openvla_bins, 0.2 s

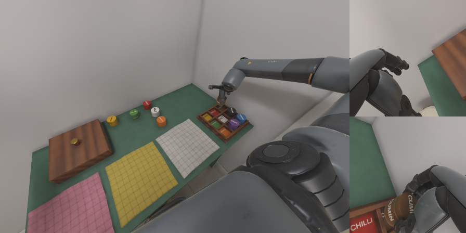R 290 -112 718, 15 64 75, 26 -76 60, 44, tips 17 15 123, 26 76 125, 6 76 125, -14 43 56. L -555 162 282, 1 66 75, 66 57 -50, 96, tips 17 13 122, 29 -106 123, 6 -107 125, -18 -107 121. Base. Head -26 49. Camera 1378, 0 -66 -75

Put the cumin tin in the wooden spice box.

141 131 139 128 131 132 79 128 128 128 128 128 128 128 128 128 128 128 128 128 128 128 128 128 128 255 128 128 128 128 128 128 128 128 128 128 128 128 128 128 128 128 128
